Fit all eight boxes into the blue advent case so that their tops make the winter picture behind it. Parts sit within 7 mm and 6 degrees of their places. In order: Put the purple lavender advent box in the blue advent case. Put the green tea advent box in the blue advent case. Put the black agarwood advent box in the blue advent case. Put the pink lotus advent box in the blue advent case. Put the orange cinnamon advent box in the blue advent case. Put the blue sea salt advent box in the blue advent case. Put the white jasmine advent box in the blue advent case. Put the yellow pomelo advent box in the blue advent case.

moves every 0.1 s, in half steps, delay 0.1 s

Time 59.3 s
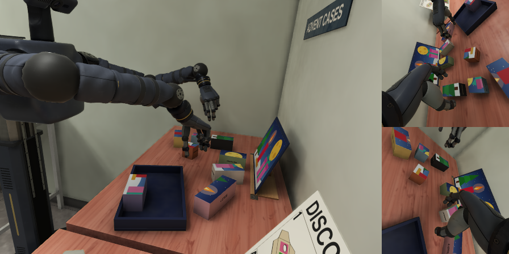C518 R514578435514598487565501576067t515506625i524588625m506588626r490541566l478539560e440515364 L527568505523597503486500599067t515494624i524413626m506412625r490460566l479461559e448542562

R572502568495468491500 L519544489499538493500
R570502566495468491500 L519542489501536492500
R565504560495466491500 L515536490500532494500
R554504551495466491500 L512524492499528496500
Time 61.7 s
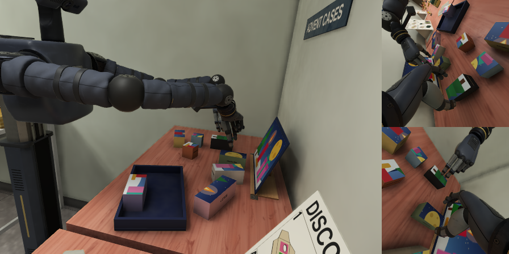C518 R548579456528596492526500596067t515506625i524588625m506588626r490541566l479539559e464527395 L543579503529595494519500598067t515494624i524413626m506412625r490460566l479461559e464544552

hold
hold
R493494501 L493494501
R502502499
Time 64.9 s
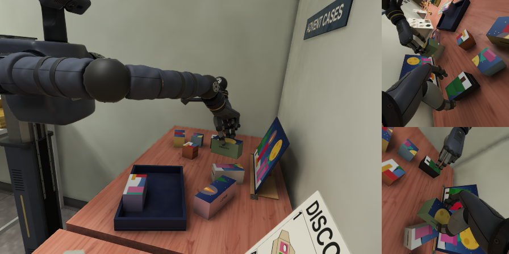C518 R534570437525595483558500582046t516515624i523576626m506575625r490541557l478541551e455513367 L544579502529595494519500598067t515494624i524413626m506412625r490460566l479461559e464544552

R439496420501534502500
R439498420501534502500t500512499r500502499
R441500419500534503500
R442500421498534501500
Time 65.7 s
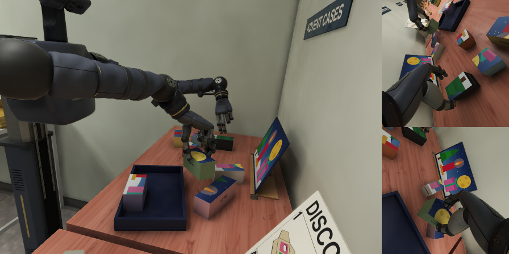C518 R508569400513595473591499542046t515515625i523576626m506575625r490543556l478542551e430510339 L544579503529595494519500598067t515494624i524413626m506412625r490460566l479461559e464544552

R442504421500532503500
R449502428500532503500
R458500439498534501500
R469502458498530501500
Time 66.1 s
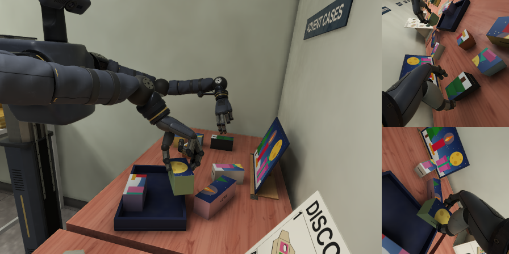C518 R496570384505596471598500518046t515515625i523576626m506575625r490543556l478542551e418512332 L544579502529595494519500598067t515494624i524413626m506412625r490460566l479461559e464544552

R482502473498524501500
R491500487
R497498497500504500500
hold
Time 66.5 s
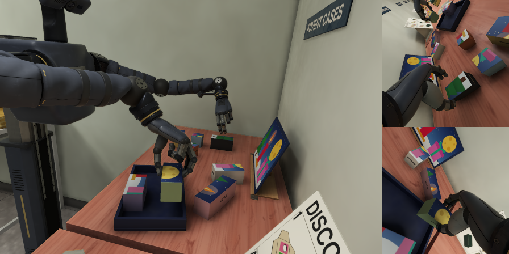C518 R494571380502596471600500506046t515515625i523576626m506575625r490543556l478542551e416513331 L544579503529595494519500598067t515494624i524413626m506412625r490460566l479461559e464544552

hold
R500500500 L496512495t500495500i500504500m500504500
R501506502501498502500 L495526491m500505500
R500524503 L496542493t500495500i500504500m500505500
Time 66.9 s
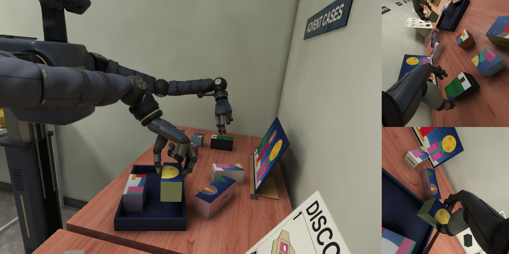C518 R494571380502596471600500507046t515515625i523576626m506575625r490543556l478542551e416513331 L543582502529595494519500598061t515491624i524416626m506415625r490460566l479461559e464545551

R500542503t499512498i500495499 L497550497t500495500i500505500m500505500
R500540503e508508503 L499540498i500505500m500505500
R500530500 L500520500t500496500i500505500m501505500
R500524500 Lt500501500i500505500m501505500
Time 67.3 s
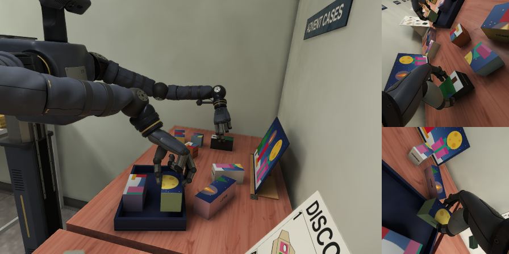C518 R494579380502596471600501507046t515515624i524576625m506576626r490543556l478542551e418515331 L543590501529595494519500598051t515487624i524421626m506421625r490460566l479461559e463549551

R498526501 Li500506500m500505500
R503526497 Lt500499500i500501500m500501500
R506526495 Lt500493499i499501499m500501499r500500499
R505520496 Lt501487499i499502499m500502499r500500497l500500498
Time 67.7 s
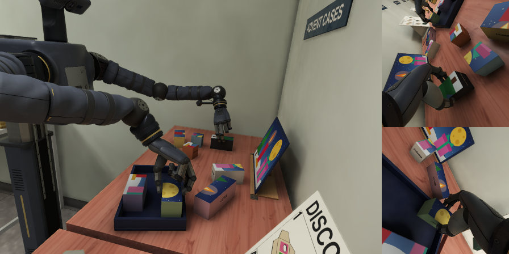C518 R495585380502596471600500507046t514515624i524575625m506576626r490543556l478542551e418517332 L543590501529595494519500598049t515487624i524424626m506423625r490460566l479461559e463549550

R502514499 Lt501487499i499505499m500504499
R500508500 Lt501489499m500505499r500500497l501500497
R499504498 L500498500i500508500m500507499r500500497
L500488500t500490499l501499498
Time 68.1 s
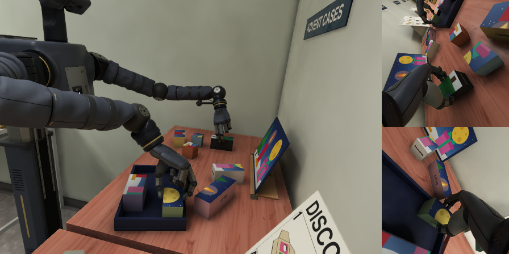C518 R495588379502596471600500507046t515515624i524576625m506576626r490543556l478542551e419518332 L543590501529595494519500598046t515484624i524423625m507423625r491460562l479461556e463549550

L500474500i500507499r500500497l500500498
L500446500
Rt501512499 L500426500t500488499r499500497l500500498
L497426500
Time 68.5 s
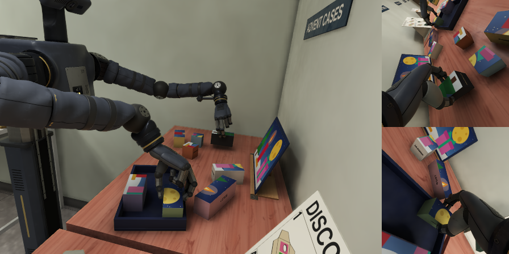C518 R495588379502596471600501507046t515515624i524576625m506576626r490543556l478542551e419518332 L543580501529595494519500598046t515485624i524425625m507424625r490460559l479461554e464545551

L497442500
L500468500t501488498i499505499r500499499l500499498
hold
hold
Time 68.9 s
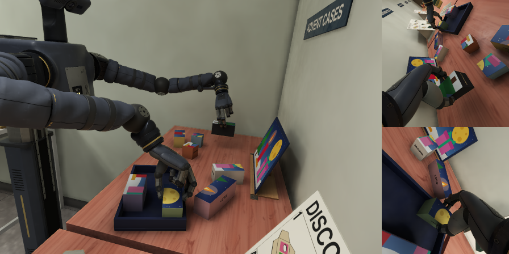C518 R495588379502596471600501507046t515515625i524576625m506576626r490543556l478542551e419518332 L543572501529595494519500598046t515485624i524424625m507424625r490460557l479459552e465542552

Rt500509499i500496499m499495499 L485498486r500499499l500499499
Rt500503500i500499500m500498500 L471496469500498500500
R498494501t500499500i500501500m500501500 L458496454500496500500e487512519
R498488501t500498500i500502500m500502500 L446496444500494500500r500498499
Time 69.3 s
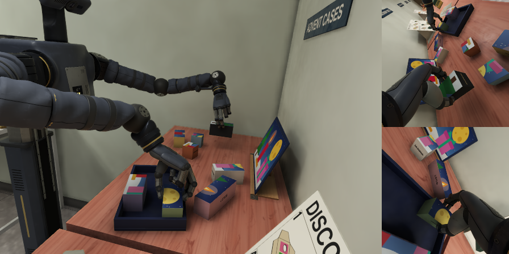C518 R495587379501596471600501507048t515514625i524577625m506576626r490543556l478542551e419518332 L538572495529595494518500598046t515485624i524424625m507424625r490459557l478459551e463544554

R500470500t500497500i500503500m500503500 L435496434500492500500
R501452502503502500500t500496500i500504500m500504500 L430496425500492500500
R510456505506512500500t500492500i500510500m500510500r500498504l500498504e505478503 L429496424500494500500
R523472509508522501500t500494500l500499503 L429496424500494500500e498512494
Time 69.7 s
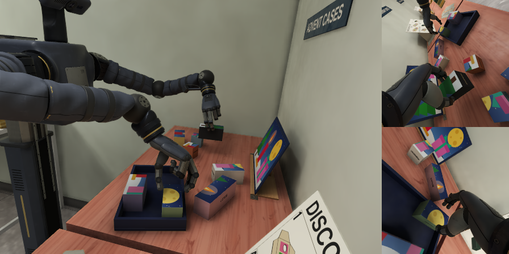C518 R496579380501596474600500503059t515509625i524582626m506582626r490543557l478541552e419515332 L523571479530595497512500599046t515485624i524424625m507424625r490457556l478458551e461548556

R540486516510530499500r500498507l501498506 L431498423500492500500e501506489
R551494522513534497500r500499504l501500503 L431498423500492500500
R556500525514534498500r500500504l500500503 L429502424498492501500
R563500527513534497500r500500502l500500502 L431500423497492500500
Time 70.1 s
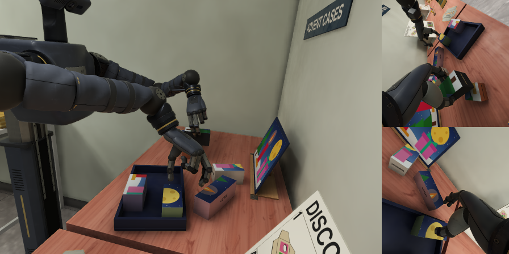C518 R506578385496599483598500479068t515505625i524588625m506588626r490541563l478540557e430514339 L508571462530595499506500600046t515485624i524424625m507424625r490457556l478458551e462550552

R565504529512534495500t500501500r500500502 L429502424500494500500
R562510529512534495500r500500502 L429504424500494500500
R555514524512534492500l500500501 L429506424500492500500
R547516520512532492500r500499501 L429508424500492500500
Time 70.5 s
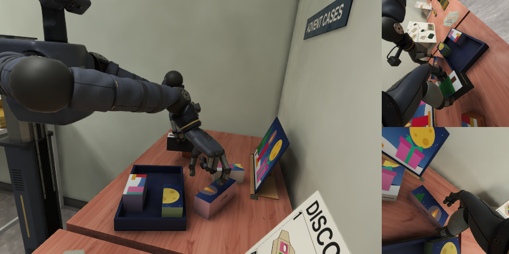C518 R520580391497600494589500454067t515506625i524588625m506588626r490541566l478540559e442517349 L492572445531595500500499600046t515485624i524424625m507424625r490457556l478458551e465554541

R533514514510530494500 L429510424500492500500
R519510510508524493500 L430512425500494500500
R510506505503514495500 L437512433499494498500
L446510444500494500500
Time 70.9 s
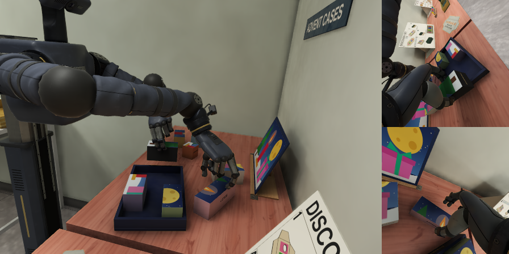C518 R525582394500600500579500439067t515506625i524588625m506588626r490540566l478540559e447519354 L478575429531595502495500600046t516485624i524424625m507424625r490457556l478458551e466557526

L462508459500496500500
L476506473
L487504488
hold
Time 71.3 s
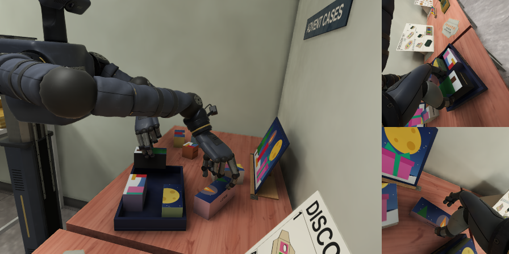C518 R525582394500600500579500439067t515506625i524588625m506588626r490540566l478540559e447519354 L472577422531595503493499600046t516485624i524424625m507424625r490457556l478458551e466559519

hold
L501498502
hold
hold
R500512500t500503500i500495500m500495500 L500510500
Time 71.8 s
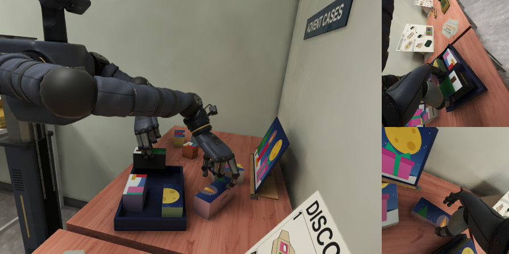C518 R525582394500600500579500439067t515506625i524588625m506588626r490540566l478540559e447519354 L472577422531595503493500600046t516485624i524424625m507424625r490457556l478458551e466559519

R500526500 L500520500499502498500
R498532501t500503500i500495500m500495500 L498526501
R498530501t500503500i500495500m500494500 L498526501
R500520500t500503500i500495500m500494500e503502503 L495526504
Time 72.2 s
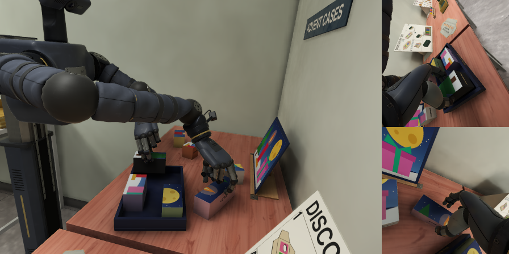C518 R525588394500600500579500439057t515509625i524582625m506581626r490540566l478540559e447523355 L472582422532595502494500600046t516485624i524424625m507424625r490457556l478458551e464561520

R500510500t500503500i500495500m500494500 L492526507
R500502503t500504500i500495500m500499499 L494520505
Rt500504500i500498500 L497514503
Rt500504500i500501500 L497510500
